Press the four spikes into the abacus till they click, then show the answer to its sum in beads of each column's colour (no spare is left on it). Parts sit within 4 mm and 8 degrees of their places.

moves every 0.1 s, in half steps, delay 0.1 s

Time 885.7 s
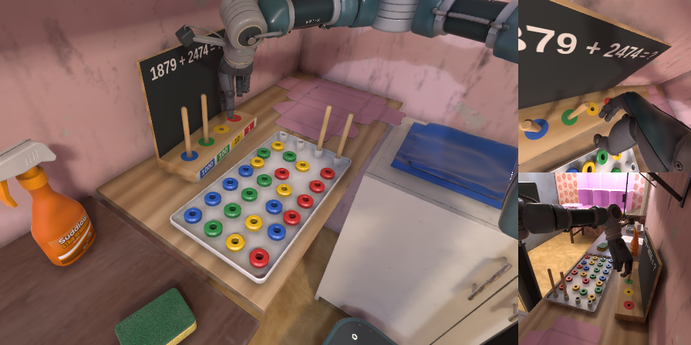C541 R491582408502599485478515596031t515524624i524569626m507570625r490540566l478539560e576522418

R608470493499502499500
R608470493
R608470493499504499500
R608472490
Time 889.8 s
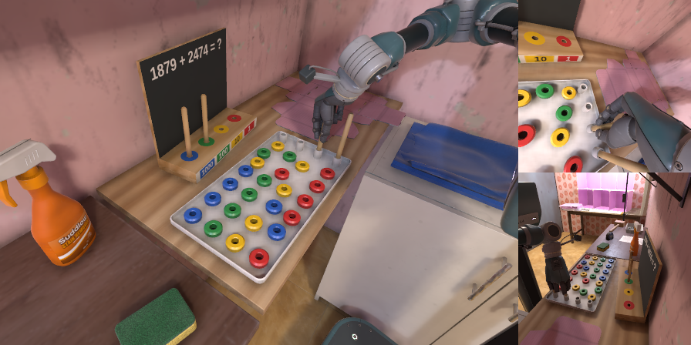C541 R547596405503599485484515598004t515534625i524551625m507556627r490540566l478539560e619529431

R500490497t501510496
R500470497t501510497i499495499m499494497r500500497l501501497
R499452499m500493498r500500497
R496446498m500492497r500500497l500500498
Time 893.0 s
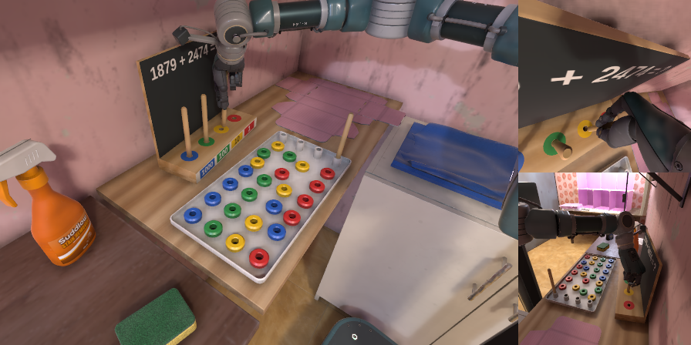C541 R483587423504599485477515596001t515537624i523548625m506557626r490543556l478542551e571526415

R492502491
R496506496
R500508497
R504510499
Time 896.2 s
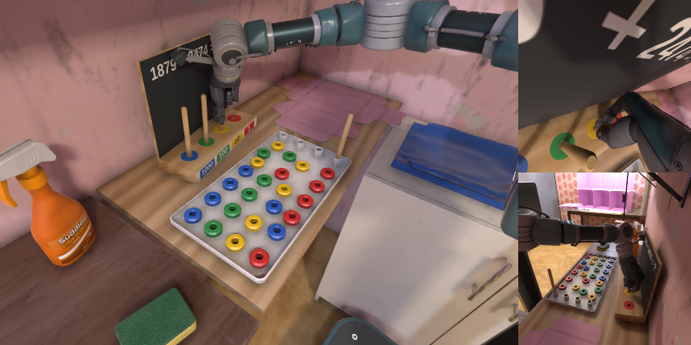C541 R481596421503599485477515596002t514534625i524547625m507555625r490543556l478542551e568531412

R503534497t502511497i499498499m499496499
R502538496
R497502500500500500500
hold
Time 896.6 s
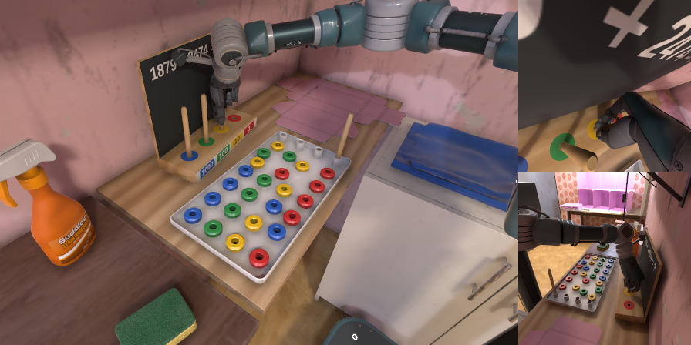C541 R481597421503599486477515596001t514533625i523546624m506554625r490543556l478542551e568531412

hold
hold
hold
hold
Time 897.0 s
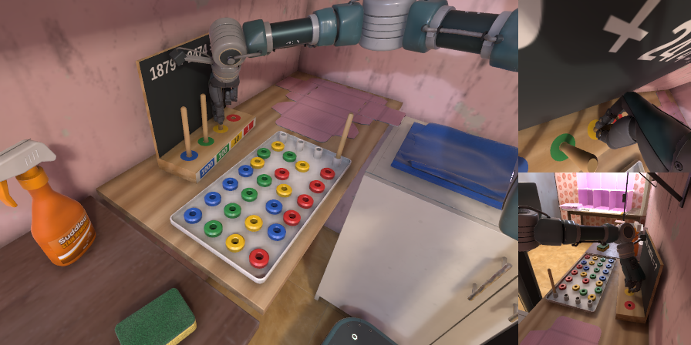C541 R480596422503599485477515596001t514533625i523545624m506554625r490543556l478542551e568531412

R503502497
R503498497
R503496497
Rt502510497i500501500
Rt501509497m500497498r500500501
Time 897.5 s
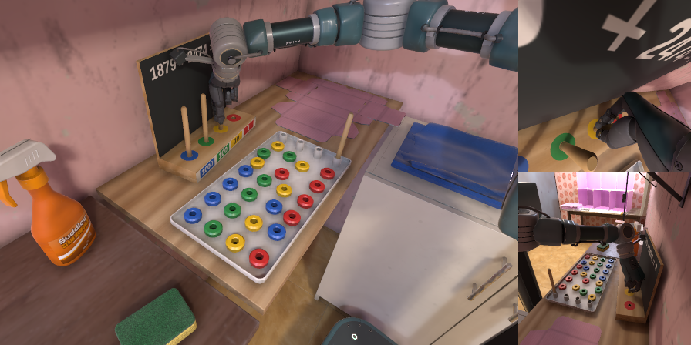C541 R481596422503599485477515596001t514534625i523546624m506555625r490543556l478542551e569531412

R500496497t501510497l501499501
Rm500496498
Rt501508498m500497499
Rt500503499m500499499l500501499
Rt500499500m500501500r500500499
Rt500499500i500502501
Rt500498500i500503501m500502500
Rt500498500i501504501m500503500
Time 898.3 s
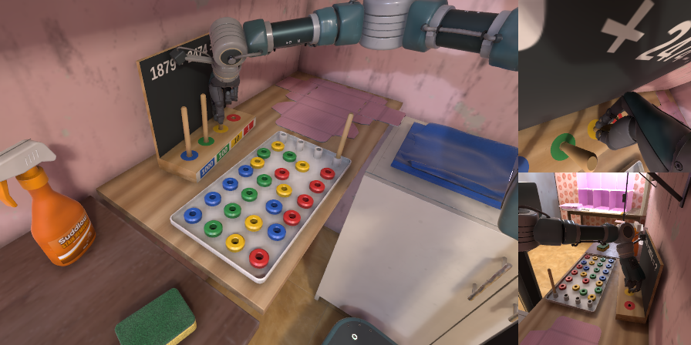C541 R481596422503599485477515596004t514532625i523546624m506556625r490543556l478542551e569530412

R503498497t500495500i501507501m500506500r500500502l500499501
Rt501490499i501523500m500510500r500497503l500498503
Rt501486499i502529499m500511500r500498506l501498505
Rt501488498i500525497r500499504l500499503
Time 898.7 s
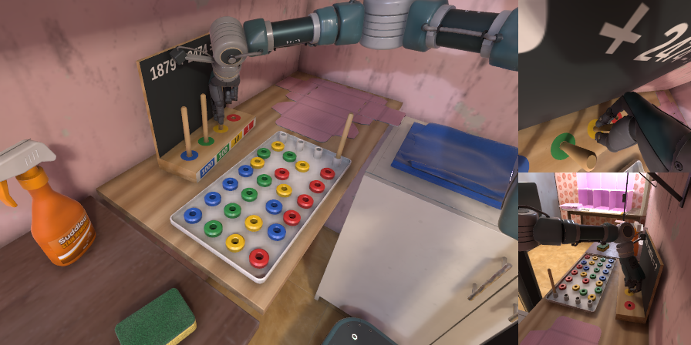C541 R481596422503599485477515596015t514527625i524553626m506562625r490542558l478541552e569530413

Rt501492499i500508499r500500503l501498503
Rt501496499i499498501r500500502l501499503
Rt500502501r500500502
Rt500505501i500497501r500500502
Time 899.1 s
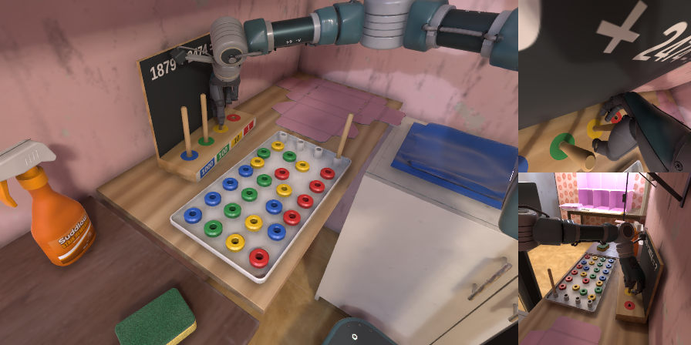C541 R481596422503599485477515596041t515515623i524573625m506570625r490540563l479539557e569530413

Rr500500502l500500502
Rt500504500r500500502
hold
hold
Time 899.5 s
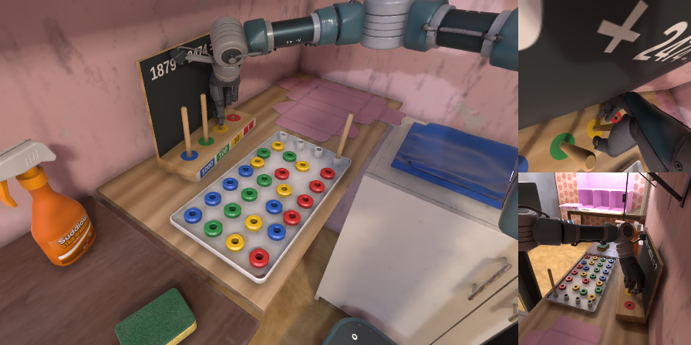C541 R481596422503599485477515596034t515521624i524570626m506570625r490540566l479539560e569530413

R500496497
R500478497
R503458497
R517452501500502500500
R535458503500504500500t500502500
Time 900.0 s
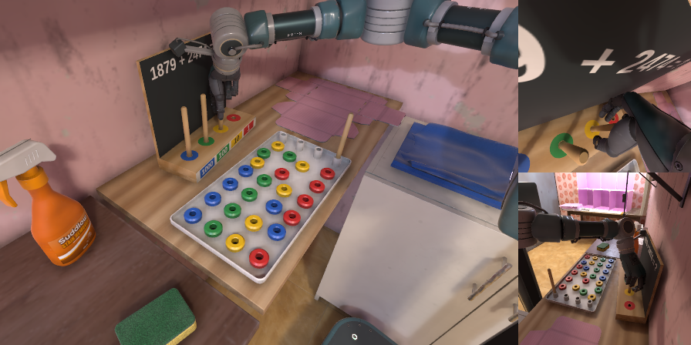C541 R481590422503599486477515596034t515521624i524570626m506570625r490540566l479539560e569528413

R562464500500506500500t500503500
R584466494500508500500
R598470483499510501500
R602470472499510501500
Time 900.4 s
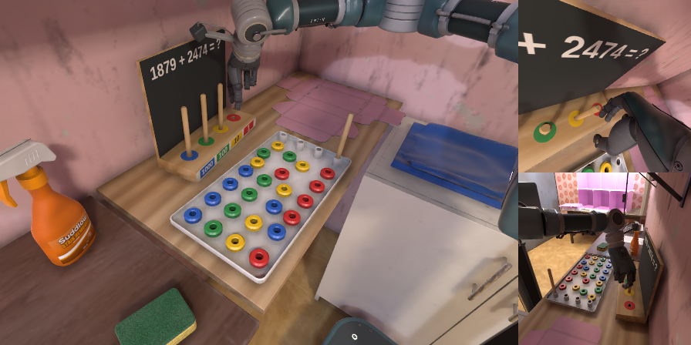C541 R495583422501599485482515597032t516523624i524570626m506570625r490540566l479539560e579524420

R602472463499508499500
R599472460499508499500
R598474459499510499500
R599474458499510499500
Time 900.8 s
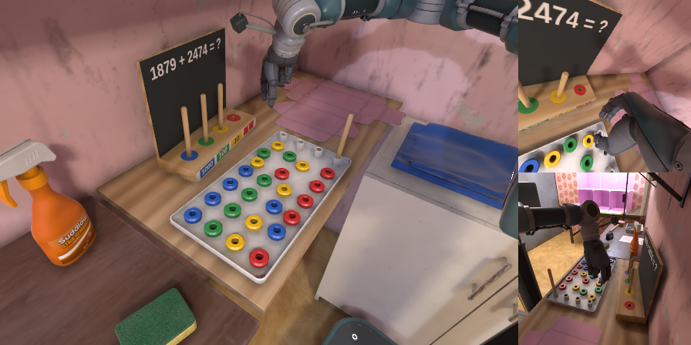C541 R515578415500599485488515598032t516523624i524570626m506570625r490540566l479539560e595520427

R599474458499510499500
R599474458499510499500
R598474456499510499500e565476508
R597476455497510497500e561464504
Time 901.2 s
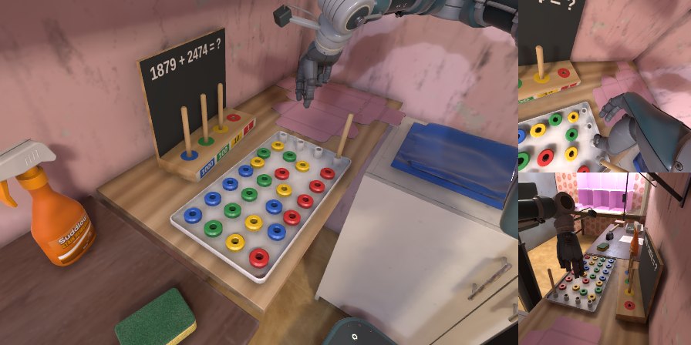C541 R536573407498599484495516599032t516523624i524570626m506570625r490540566l479539560e609518430

R594478454499510496500e552452498
R588484457502510496500e544454495
R571490465502510496500e537460496
R549496474e526476495
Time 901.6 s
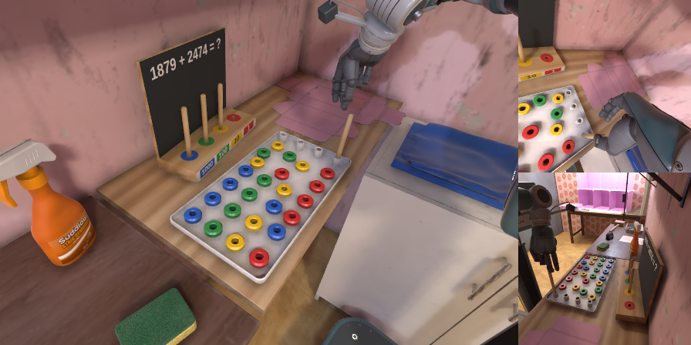C541 R554569399498599485502515599032t516523624i524570626m506570625r490540566l479539560e620510430

R525500485
hold
hold
hold
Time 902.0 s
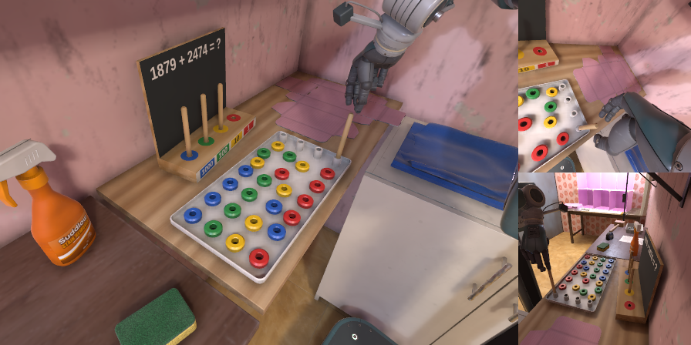C541 R559569397499599485504515599032t516523624i524570626m506570625r490540566l479539560e623507430

hold
R497514500500502500500
R497530503
R497550503
R500562500
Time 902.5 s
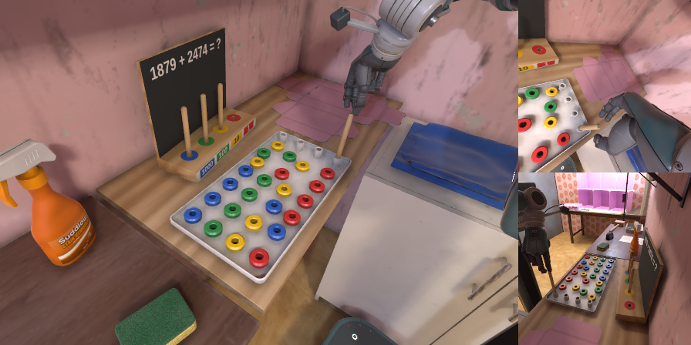C541 R559572398499599484505516599032t516523624i524570626m506570625r490540566l479539560e622508430

R500566497
R502562496
R502558496
R500554497
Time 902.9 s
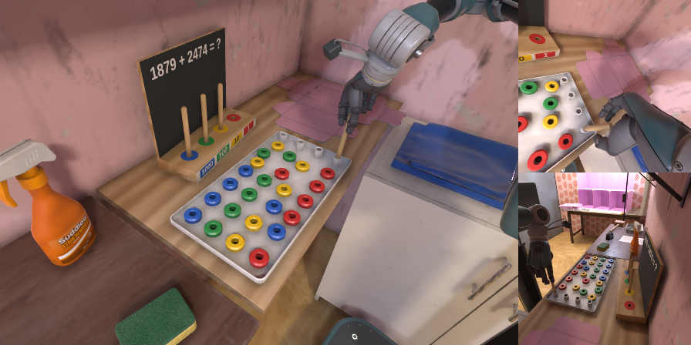C541 R559585398499599484505516599032t516523624i524570626m506570625r490540566l479539560e620515431

R500548497
R500540497e496516501
R500524497
hold
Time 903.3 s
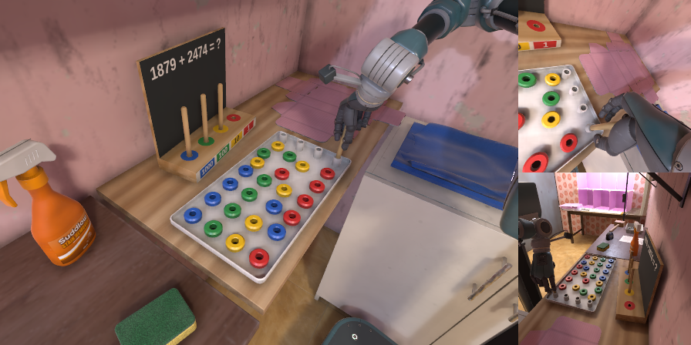C541 R559595398499599484505516599032t516523624i524570626m506570625r490540566l479539560e618521431

hold
hold
Rt499504500i500494500m500495500
hold
Ri500494500m500495500
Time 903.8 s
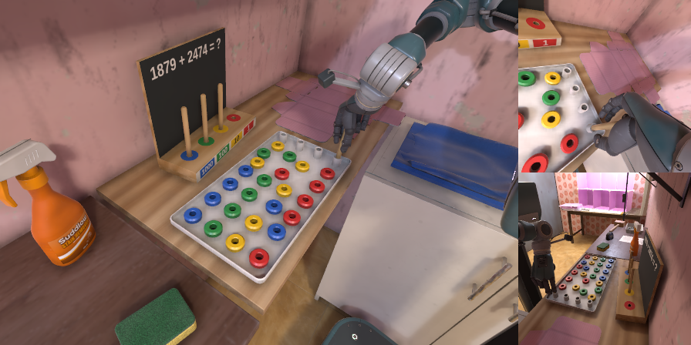C541 R559596398499599484505516599030t515524624i524569626m506569625r490540566l479539560e618521431

Rt500503500i500494500m500495500
Rt500503500i500494500m500495500
Rt500504500i500494500m500495500
Rt500504501i500494500m500495500
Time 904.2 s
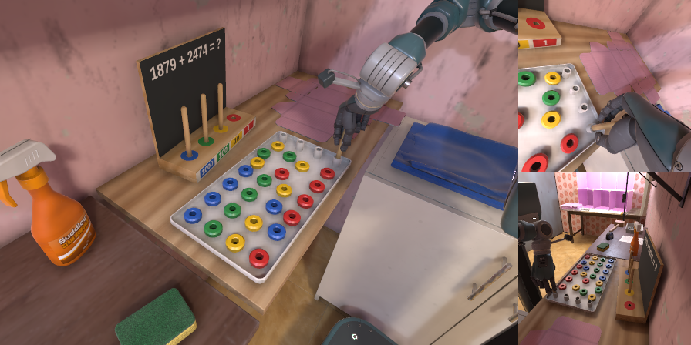C541 R559596398499599484505516599018t515528624i524561626m506562626r490540566l479539560e618521431

Rt500504500i500494500m500495500
Rt500505500i500493500m500495500
Rt500506500m500494500
Rt500503500m500494500
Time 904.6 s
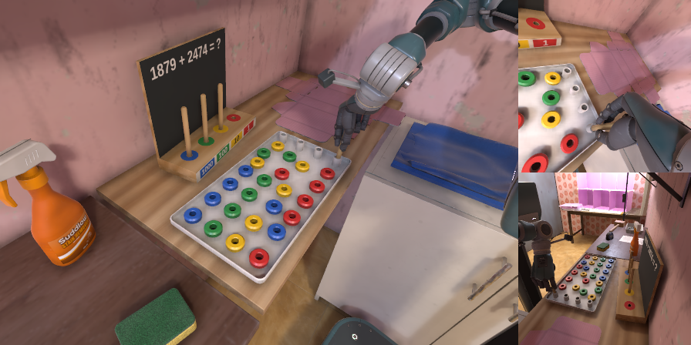C541 R559596398499599484505516599007t515533625i524554626m506556626r490540566l479539560e618521431

Rt500504499i499496499m500498499
Rt501508497i498495498m500497497r500500498l500501498
Rt501510497m500497497r500500497l501500497
R500488497t501512497i499494498m500494497l501501497
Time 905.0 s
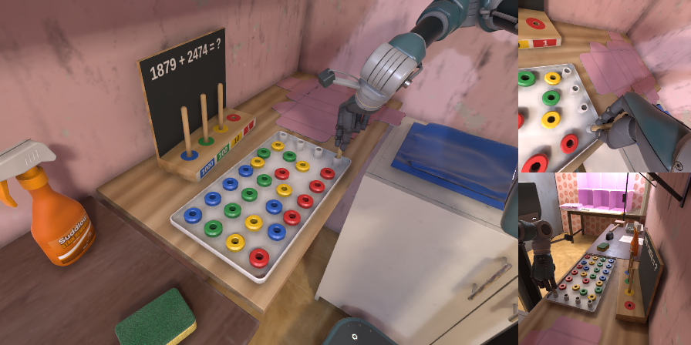C541 R559596398499599484505516599004t515534625i524551626m506555626r490540565l479539559e618521431

R500468497t501509498r500500497l501501497
R499452499t501507498i499495498m499494498r500500497
R494446500l500500498
R481456509500496500500t501508497r500501497l500500498
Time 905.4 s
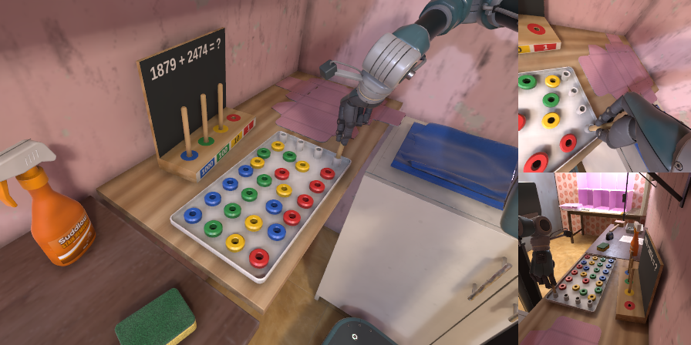C541 R559591398499599484505516599003t515535625i524550626m507555626r490540561l479540556e619518431

R457472524500494500500t501509498i501502501
R432484541500492500500
R414492552501490499500e461488495
R406496557501488499500t500508498i499499500m500494497l500501499
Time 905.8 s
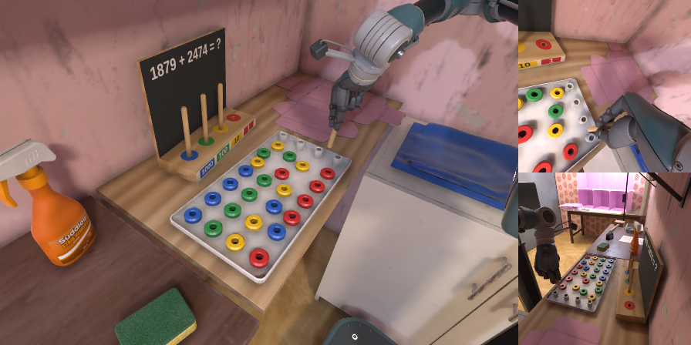C541 R551584403500599484501516599001t515536625i524549625m506555626r490541559l479540554e617515431

R401498558500488500500i499497499m500493496r500501499
R403498560500488500500t500508497l500501499
R403498559501488501500t500509497r499501498l500501499
R403500560501488501500l500501499
